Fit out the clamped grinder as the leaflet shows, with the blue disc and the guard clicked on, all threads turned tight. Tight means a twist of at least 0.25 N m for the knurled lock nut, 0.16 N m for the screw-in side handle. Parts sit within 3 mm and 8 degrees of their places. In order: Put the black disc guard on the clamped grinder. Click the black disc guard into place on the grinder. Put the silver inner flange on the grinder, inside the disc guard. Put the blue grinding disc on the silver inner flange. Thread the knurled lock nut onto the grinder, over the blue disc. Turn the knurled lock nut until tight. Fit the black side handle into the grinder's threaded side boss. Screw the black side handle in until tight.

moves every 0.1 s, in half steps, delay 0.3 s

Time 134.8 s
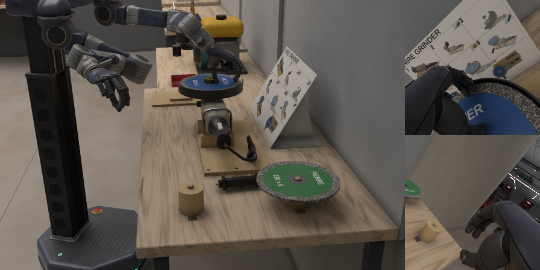C523 R438617596537582456552443436026t515526624i524568625m507568625r490540566l479539559e438617695 L516629690507600501401507491054t515487624i524418625m506419625r490460566l479461559e473589766

L481500536
L492500514499500504500
hold
hold
L500498500500476500500e497492475
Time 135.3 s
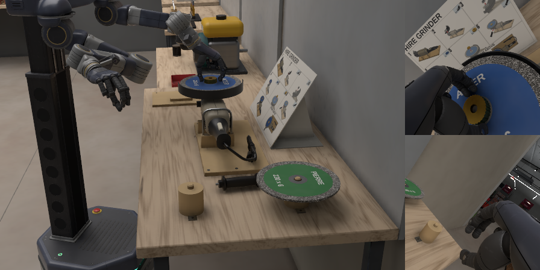C523 R438617597537582456552443437026t515526624i524568625m507568625r490540566l479539559e438617695 L506629699500600500400500491054t515488624i524418625m506419625r490460566l479461559e474592774

L500496500501452498500
L498496499501444498500
L497498500500442500500
L499500502500440500500e482494445
L499498502500440500500
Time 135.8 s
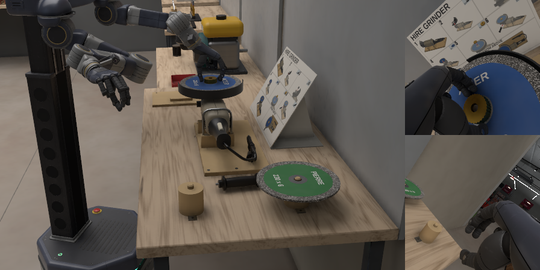C523 R438617597537582456552443436026t515526624i524568625m507568625r490540566l479539559e438617695 L506629699500600500405500468054t515488624i524418625m506419625r490460566l479461559e473591766

L498498503500444500500e482476445
L498500503500450500500t500495500i500504500m500504500e485458458
L499498502500468500500t500494500i500512500m500511500
L499496502
Lt500496500i500505500m500499500
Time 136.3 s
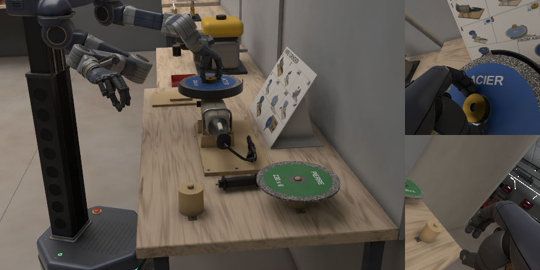C523 R438617597537582456552443436026t515526624i524568625m507568625r490540566l479539559e438617695 L506629699499600500436500423054t515487624i524418625m506419625r490460566l479461559e468585752

Lt500496500m500502499
Lt501484498i499506499m500507498r500500498l500500498
Lt502475494i498512497m499513496r500500497
Lt502473493i498515497m499514496r500500497l500500497
Lt502472492i498517496m499516495r500500497
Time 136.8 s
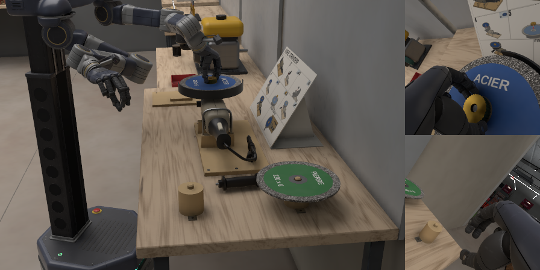C523 R438617597537582456552443436026t515526624i524568625m507568625r490540566l479539559e438617695 L506629699499600500443499418043t515483624i524426626m507424625r490460566l479461559e468584750

Lt501476494i499515497m500514496r500500497l501499498
L498498503500504500500t501481496i499512498m500512498r500500497l501499498
L498498503500524500500r500500497l501499498
L498500503500548500500t500479495i498512497m500512497l500500498
L499500502498574499500t498476494i498514497m500513496r500499497l500500498e528502571
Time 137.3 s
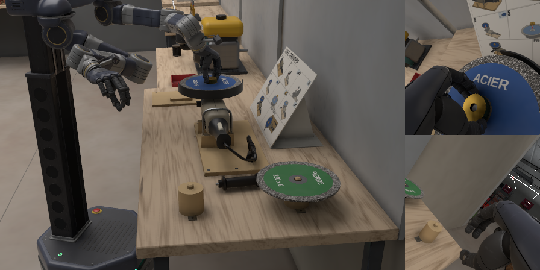C523 R438617597537582456552443436026t515526624i524568625m507568625r490540566l479539559e438617695 L506629698499600500443500418039t516481624i524427626m506426625r490460561l479460555e468584750

L500500500498596499500t494472492i499516496l500500498
L496500502502606501500t491471491m501514495l500499498e526496602
L495502506502606501500t489473492r499499499
L494500511502606501500t486476492i499511497m501516494
L495500516502606501500t484481494i499509498m501515495r499499499e503514599
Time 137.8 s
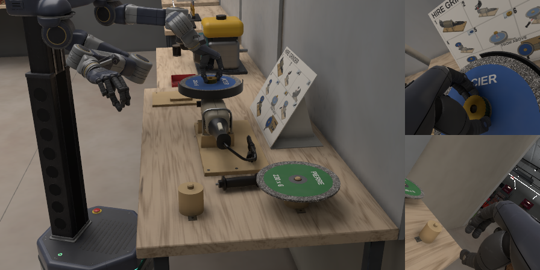C523 R438617597537582456552443436026t515526624i524568625m507568625r490540566l479539559e438617695 L507629698500600500406500467036t524479624i523429625m505427626r490459557l479459552e475584770

L498500522502604501500t491488497i499505499m500511497r500499499e496516592
L504498524500600500500t490498500i499500500m500508498e493510576
L510496526498582499500t489508502i500496501m500505499r500499499e494506549
L514498524500560500500t487515504i500495501m500502499e495510529
L514500521500534500500t486519505i501496501m500501500r500499500
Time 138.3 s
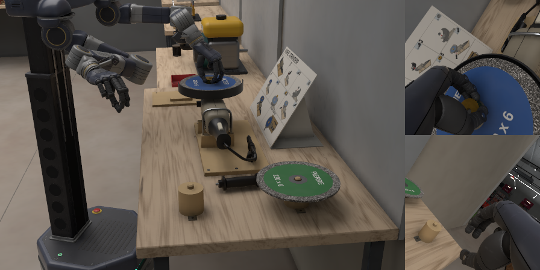C523 R438617596537582456552443436026t515526624i524568625m507568625r490540566l479539559e438617695 L504629695499600501421499562013t528461620i523438624m506428625r490458556l478459551e475587793

L514504521t485514505i500502500m500506499r500500502l500500501
Lt485514505i500503500m500506500r500501503l500501502
Lt485514505r500501503l501501503
Lt487515505m500505499r500501502l501501502
Lt487517505i501496501m500501499r500500502l501501502
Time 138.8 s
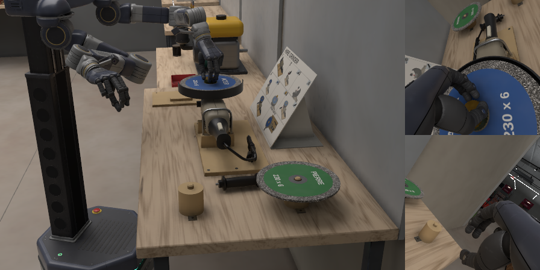C523 R438617596537582456552443436026t515526624i524568625m507568625r490540566l479539559e438617696 L504628696500600499451501587014t531460619i523433625m506429625r490457556l478458551e474588796

Lt487523505i501489501m500494499r500500502l500501504
L514510521506498499500t490528505i500485500m500489499
Lt489530505i500487500m500490500r500503504l500500503
L510514516503500500500t487527503i500493500r500502504
Lt484514500l500500502
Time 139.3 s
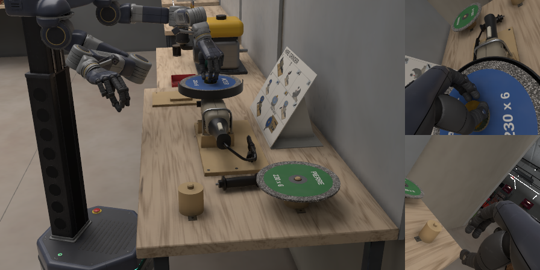C523 R438617596537582456552443436026t515526624i524568625m507568625r490540566l479539559e438617696 L504627696500600499450501587022t531464620i524428626m506427625r490458561l479461556e475588796

Lt493501500r500500502
Lt498495500r500499501
hold
Lt502497500
hold
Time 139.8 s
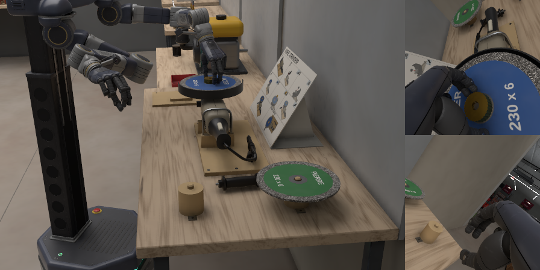C523 R439617597537582456552443437026t515526624i524568625m507568625r490540566l479539559e438617695 L506629699500600500450500587059t513493624i524418625m507418625r490460565l478461559e474589797

L499498502500496500500
L497498500500478500500
L497500500500456500500
L497500500500428500500e504504470
L497500500500406500500
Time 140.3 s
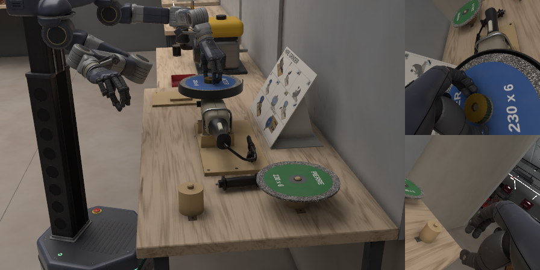C523 R438617597537582456552443436026t515526624i524568625m507568625r490540566l479539559e438617695 L506629699500600500449500586055t515489624i524418625m507418625r490460566l478461559e474589797

L498500499500396500500
L498498499501396498500e503484410
L497498500501412498500e499476415
L497496500501434498500t500497500i500503500m500503500
L499498502501464498500t500488500i500511500m500511500
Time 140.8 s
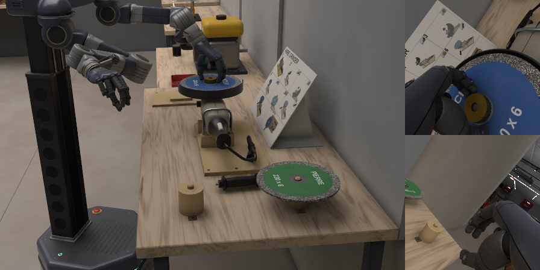C523 R438617597537582456552443436026t515526624i524568625m507568625r490540566l479539559e438617695 L506629699499600500403499524055t515489624i524418625m507418625r490460566l478461559e476587781

L498498503500488500500t500494500i500503500m500503500l501500500
L498500503500498500500t500499500i500502500m500502500
Lt500497499i500503499m500503499
Lt501485498i499510499m499509498r500500498l500500498
L499498502t502475494i499514497m499513496r500500497
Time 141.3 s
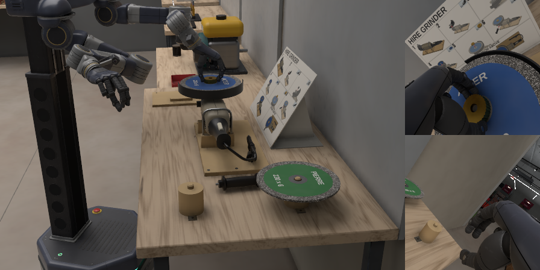C523 R438617597537582456552443436026t515526624i524568625m507568625r490540566l479539559e438617695 L506629699499600500402499483044t515483625i524424626m507423626r490460566l479461559e475585773

Lt502471493i498514497m499514496l500500497
Li498515497m500515496r500500497
Lt502471492r500500497l501499498
L499498502500502500500l501499498
L498498503500518500500r500500497l501499498
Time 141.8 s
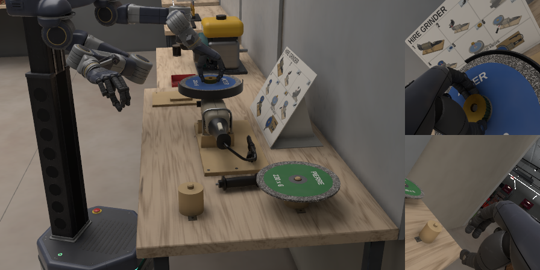C523 R438617597537582456552443436026t515526624i524568625m507568625r490540566l479539559e438617695 L506629699500600500401500483040t515481624i524427625m505426625r490460563l479460557e475585772

L498498503500538500500e504500539
L499500502500550500500r500499497l500500498
L499500502500550500500
L499498502500532500500t498471492l500500498
hold
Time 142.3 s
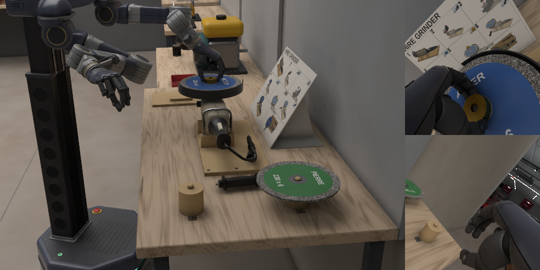C523 R438617597537582456552443436026t515526624i524568625m507568625r490540566l479539559e438617695 L506629699500600501400500502039t517482624i524427626m506427625r490460559l479459554e476585779

L497500500t495471492m500513496r499499499l500499499
Le500496503
hold
hold
L500500503499538502500
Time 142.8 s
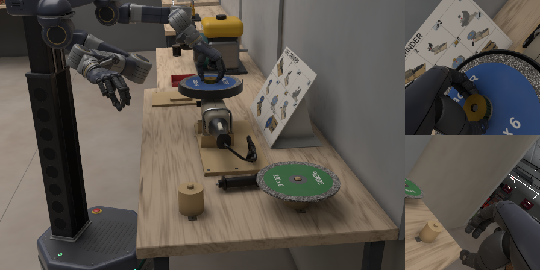C523 R438617597537582456552443436026t515526624i524568625m507568625r490540566l479539559e438617695 L506629699500600501402500521039t517481624i524428626m506427625r490459557l479459552e476586783

L499500504499574502500e497512562
L499500504500586500500
L499500502500584500500t494472492r500499499l500500499
L499500502500554500500t489473492m501512496
hold
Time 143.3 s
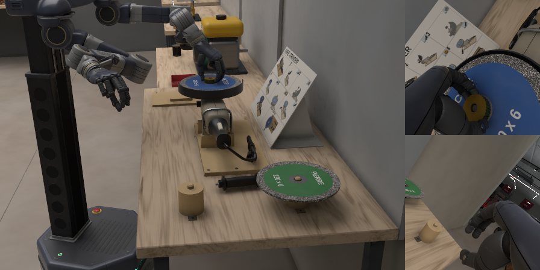C523 R438617597537582456552443436026t515526624i524568625m507568625r490540566l479539559e438617695 L506629699500600500415499553038t521481624i523427626m505427625r490458556l478458551e475587792

L499500502498506499500t485474492
hold
L502500504500502500500t488474493i500513497m501512496
L503500505500506500500
L503500505500528500500
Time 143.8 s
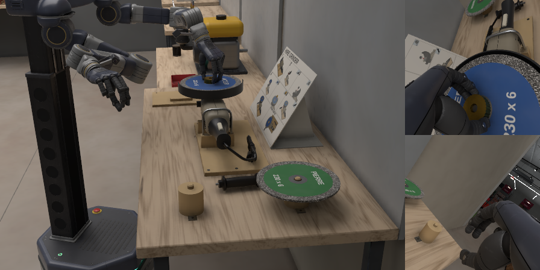C523 R438617597537582456552443436026t515526624i524568625m507568625r490540566l479539559e438617695 L506629698500600500435500576038t519481624i523428626m505427625r490457556l478458551e475589795

L503500505500548500500t493474493i498510497e498510506
L503500505500536500500
hold
Lt492472492i499512497
hold
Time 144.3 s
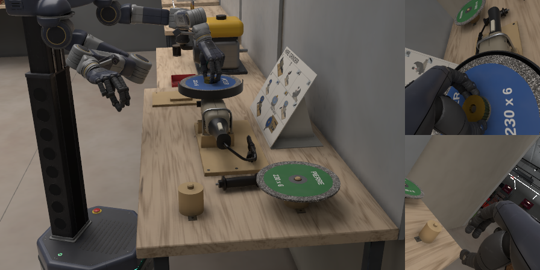C523 R438617597537582456552443436026t515526624i524568625m507568625r490540566l479539559e438617695 L505629698500600500451500587039t516481624i524429625m506427625r490457556l478458551e474591796

L505498504501508498500
L505498504501530498500
L503498505500550500500
L503498505500538500500t488472491m501513496
L505500504498516499500
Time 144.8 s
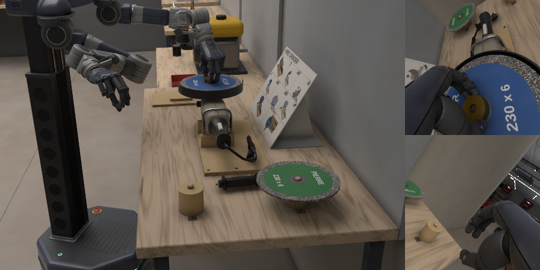C523 R438617597537582456552443436026t515526624i524568625m507568625r490540566l479539559e438617695 L505629698500600501459499591039t518481624i524428625m506427625r490457556l478458551e474591796

hold
hold
Lt492480495i499509498m501511497
Lt495493499i499503500m501504499
Lt500501500i500499500m500499500
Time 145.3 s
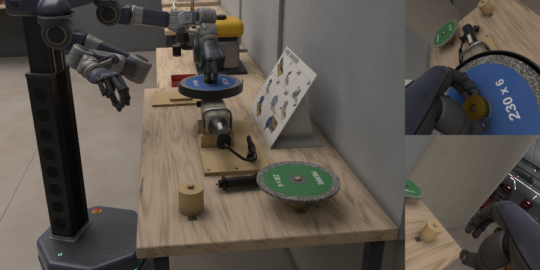C523 R438617597537582456552443436026t515526624i524568625m507568625r490540566l479539559e438617695 L505629698500600500478500597037t522480624i525429625m505427625r490457556l478458551e474593795

Lt499502500i500498500m500498500
Lt498503500i500497500m500496500
L500498503t498503500i500496500m500496500
Lt494508500i499490500m500492500r500502504l500501503
Lt493508500m501494500r500501504
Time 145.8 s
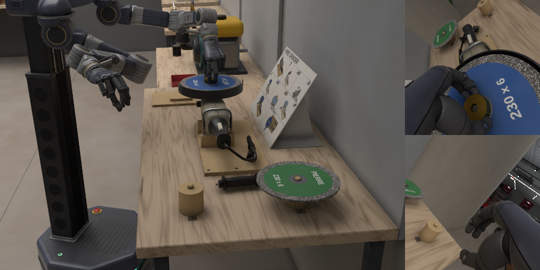C523 R438617597537582456552443436026t515526624i524568625m507568625r490540566l479539559e438617695 L506629699500600500479500598042t524483624i525426625m505425625r490457556l478458551e474593795

Lt494504500i499495500r500502507l501502506
Ll501501503
Lr500500504
Lr500500502l500500502
Lr500500502
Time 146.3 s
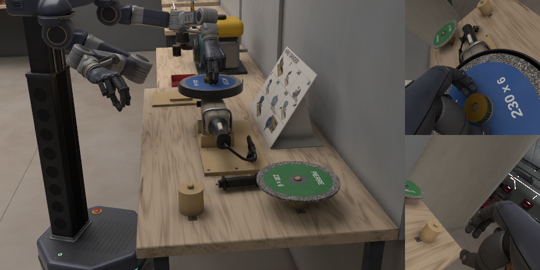C523 R438617597537582456552443436026t515526624i524568625m507568625r490540566l479539559e438617695 L506629699500600500479500598059t516491624i524416625m506417625r490459562l478460555e474593795

Lr500500502
Ll501500502
L497498500502498501500r500500501
L497492500500488500500
L499486502500476500500e502480507
L499474502500456500500
L497462500501440498500
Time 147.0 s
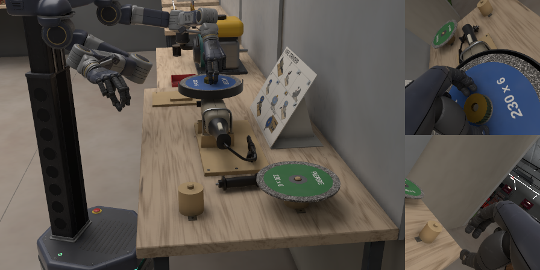C523 R438617597537582456552443436026t515526624i524568625m507568625r490540566l479539559e438617695 L506629699500600500479500598059t515490624i524417625m506417625r490459566l479461559e474593795

L497464500501444498500
L497470500498456499500
L497476500498476499500
L497480500500492500500
L499488502
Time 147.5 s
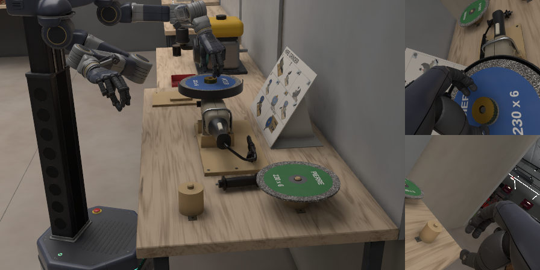C523 R438617597537582456552443436026t515526624i524568625m507568625r490540566l479539559e438617695 L506621699500600501439499579059t515490624i524417625m506417625r490460566l479461559e475583795

L499494502
hold
hold
hold
B501496500
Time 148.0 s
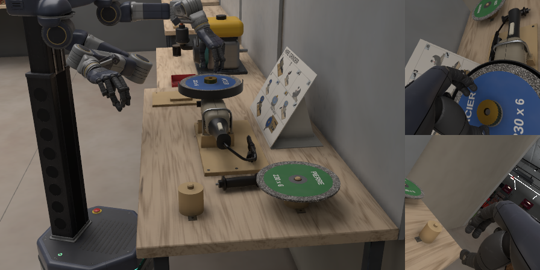C523 R438617597537582456552443436026t515526624i524568625m507568625r490540566l479539559e438617695 L506618699500600500433500574059t515490624i524417625m506417625r490460566l479461559e475582795

B503489500
B505481500
B506474499
B508467499
B510461499
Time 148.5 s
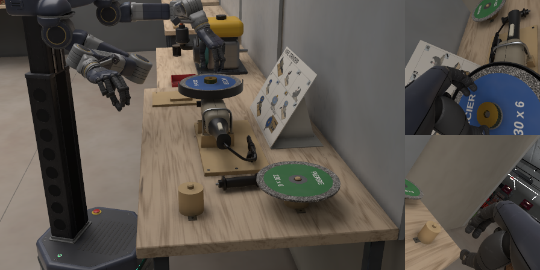C523 R438616595537582456552442437026t515526624i524568625m507568625r490540566l479539559e438617693 L506618697500600500433500574059t515490624i524417625m506417625r490460566l479461559e475582792

B511455499
B512450499
B514445499
B515441499
B516437499
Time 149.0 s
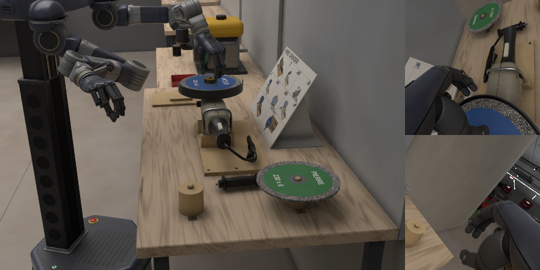C523 R437617569536582456552443436026t515526624i524568625m507568625r490540566l479539559e437617667 L506618671500600500433500575059t515490624i524417625m506417625r490460566l479461559e475582766

B516435499
B516433499
B517432498
B517432498
B517433498
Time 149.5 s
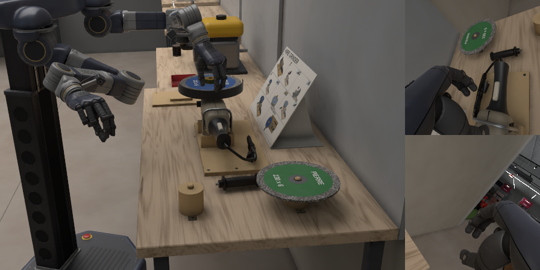C523 R436617537536582456551443436026t515526624i524568625m507568625r490540566l479539559e436617639 L505618638500600500434500575059t515490624i524417625m506417625r490460566l479461559e475582738

B516434499
B516437499
B515440499
B514444499
B512449499
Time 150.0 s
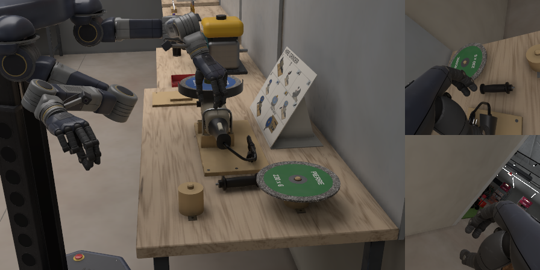C523 R434617494536582456551443436026t515526624i524568625m507568625r490540566l479539559e435617593 L503618595500600501434500575059t515490624i524417625m506417625r490460566l479461559e474582692

B511455499
B510460499
B509466499
B507473500
B505481500
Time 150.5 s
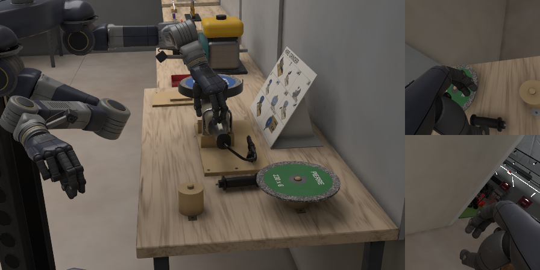C523 R432617468536582456551443435026t515526624i524568625m507568625r490540566l479539559e434617569 L502618569500600501435500576059t515490624i524417625m506417625r490460566l479461559e473582668

B503488500
hold
hold
hold
hold
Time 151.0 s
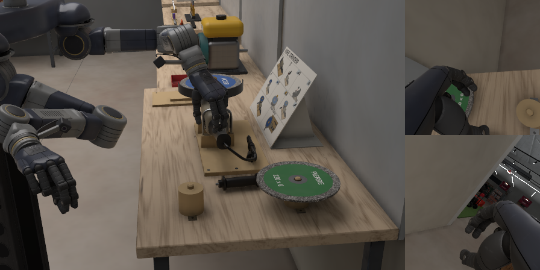C523 R432617456536582456551443435026t515526624i524568625m507568625r490540566l479539559e433617555 L502618557500600501435500576059t515490624i524417625m506417625r490460566l479461559e473582654

hold
hold
hold
hold
hold
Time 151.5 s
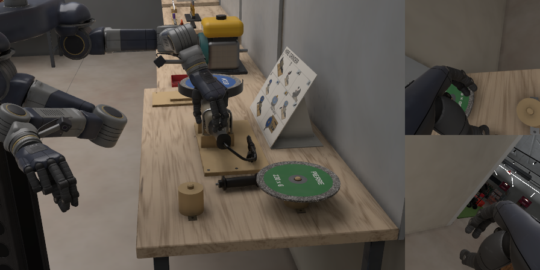C523 R432617457536582455551443435026t515526624i524568625m507568625r490540566l479539559e433617555 L502618557500600500435500576059t515490624i524417625m506417625r490460566l479461559e473582654

L503510505504504498500t500497500i500502500m500502500
L509524507508510496500t500487499i499506500m500506499r500500498l500500499
L517544514515520494500t500495500i500502500m500502500r500500499l500501500
L525562520522530495500t500486498i499508499m500508498r500500498l500500499
L531580525529538492500t500505500i500499500m500499500r500500501l500500501e500518487
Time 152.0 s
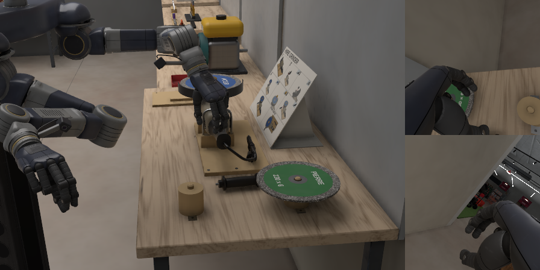C523 R432617457536582455551443436026t515526624i524568625m507568625r490540566l479539559e433617555 L503620558502600504437498578052t515486624i524419625m506419625r490460566l479461559e473583653

L537592527532542489500e501518480
L539598531533544488500m500496501
L536596532533542488500
L532588531526534490500
L527574527518524494500
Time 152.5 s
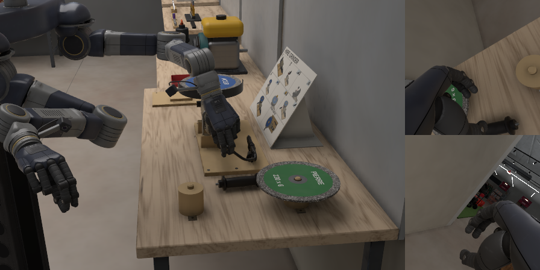C523 R432617457536582455551443436026t515526624i524568625m507568625r490540566l479539559e433617555 L513643566515595527467479592051t515486624i524420625m506420625r490460566l479461560e473589650

L517550521511514496500
L507528513e499508494
L502512507
hold
hold
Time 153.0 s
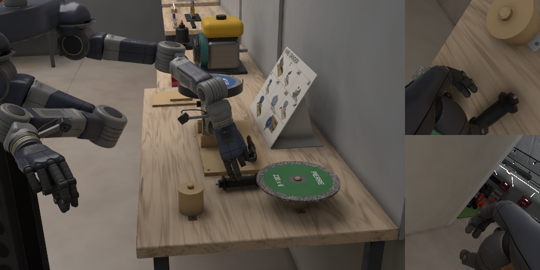C523 R432617457536582455551443436026t515526624i524568625m507568625r490540566l479539559e433617555 L520661572526589538484465592052t515487624i524420625m506420625r490460566l479461560e472595647

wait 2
L499512507
L503528515500502500500
L508544522
L511550524t500495500i500504500m500504500
L509542520t500494500i500505500m500505500
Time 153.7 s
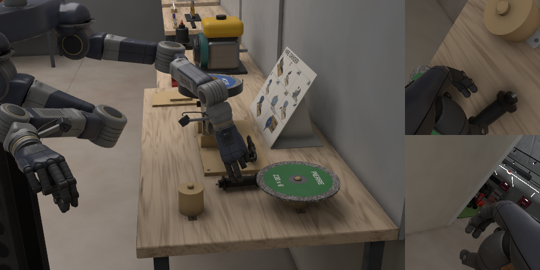C523 R432617457536582455551443436026t515526624i524568625m507568625r490540566l479539559e433617555 L521663573526589538484466593052t515487624i524420625m506420625r490460566l479461560e471597648

L507528513i500505500m500505500
L502514507t500496500i500505500m500505500
Lt500497500i500505500m500505500
L498502503t499497500i500505500m500505500
Lt499497500i500505500m500505500
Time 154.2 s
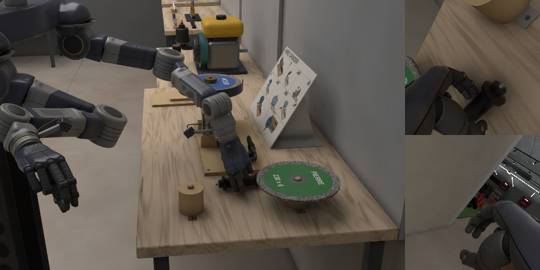C523 R432617457536582455551443436026t515526624i524568625m507568625r490540566l479539559e433617555 L524673578526589537484466593041t515481624i523426625m506425625r490460566l479461560e470602649

Lt500496500i500505500m500505500
Lt500496500i500504500m500505500
Lt500496500i500505500m500505500
Lt500495499i500502499m500502499
Lt502483496i499507498m500507497r500500498l500500498
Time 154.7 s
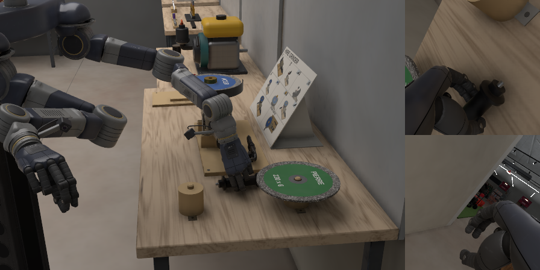C523 R432617457536582455551443436026t515526624i524568625m507568625r490540566l479539559e433617555 L524674578526589537484466593029t515477624i523433625m506433625r490460566l479461560e470602649

Lt503471491i498512496m499512495r500500497l501500497
Lt503470489i498514495m499514494
Lt503470490i498516495m499516494r500500497l501499497
Li498517495r500500497
Ll500500498
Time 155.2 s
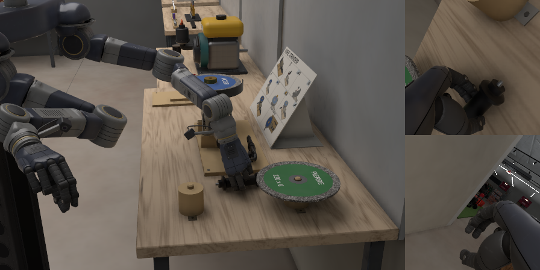C523 R432617457536582455551443436026t515526624i524568625m507568625r490540566l479539559e433617555 L523674578526589537484466593025t515474624i523434625m506434625r490460563l479461557e470602649

Lt502470489r500500497l500500498
hold
L496492499r500499497l500499498
L495482496
L491466493e506480499
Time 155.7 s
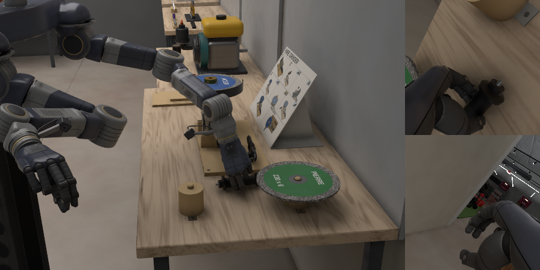C523 R432617457536582455551443436026t515526624i524568625m507568625r490540566l479539559e433617555 L523674578526589537484466593025t515475624i523435625m505435625r490460559l479460554e470602649

L486452489m500515493r500499498l500499498e508472499
L475438490e507468508
L455426495e505464522
L444414499r499498499e506460525
L442406499e505458519
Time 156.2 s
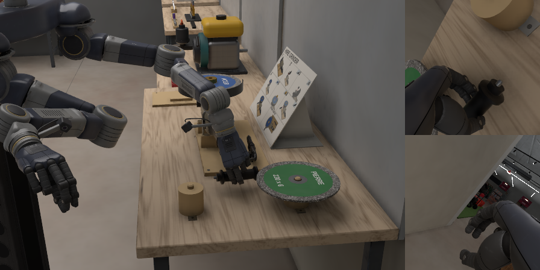C523 R432617457536582455551443436026t515526624i524568625m507568625r490540566l479539559e433617555 L520664576527589537484466593025t515474624i523435625m506435625r490458556l478459551e471597650

L454404497e504454511
L477408494e503456502
L504408495e503456493
L530402498e502450481
L546406501e503454474
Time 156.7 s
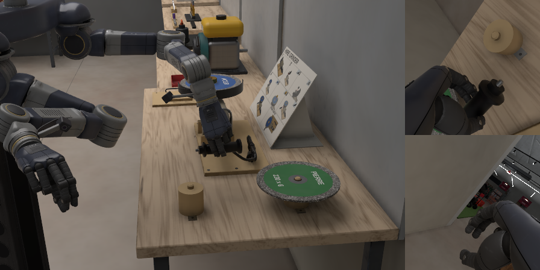C523 R432617457536582455551443436026t515526624i524568625m507568625r490540566l479539559e433617555 L509642575527589537484466593025t515475624i523435625m506435625r490457556l478458551e472587655

L546422503e500464477
L537442504
L527458504
L514474501t501470489i499515495
L504490501
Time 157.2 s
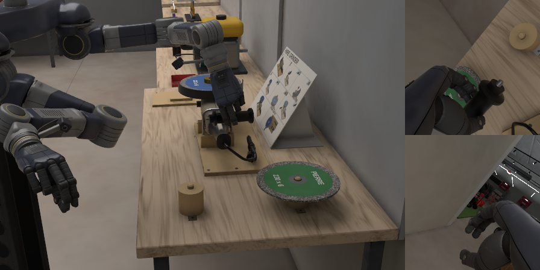C523 R432617457536582455551443436026t515526624i524568625m507568625r490540566l479539559e433617555 L519618575526589537484466593025t515475624i523435625m506435625r490457556l478458551e473574650

hold
hold
B499502500
B496507500
B492514500
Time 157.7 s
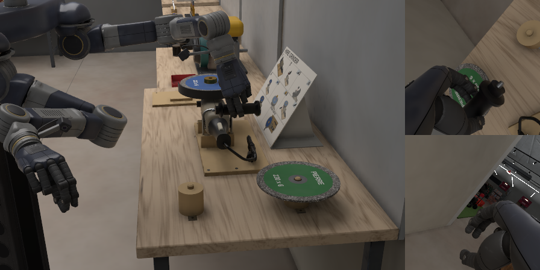C523 R432617457536582455551443436026t515526624i524568625m507568625r490540566l479539559e433617555 L521615575526589537484466593025t514474624i524435625m506434625r490457556l478458551e473573649

L497496507 B488522501
B484530501
B480536501
B477542501
B474547502
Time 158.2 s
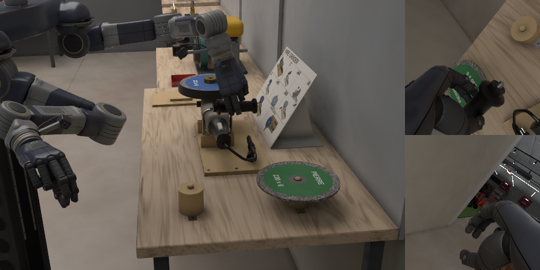C523 R430618464536582456551443435026t515526624i524568625m507568625r490540566l479539559e432617561 L520615583526589538484465593025t514474624i524435625m506434625r490457556l478458551e471572655

B472552502
B470555502
B468558501
B467560502
B467561502
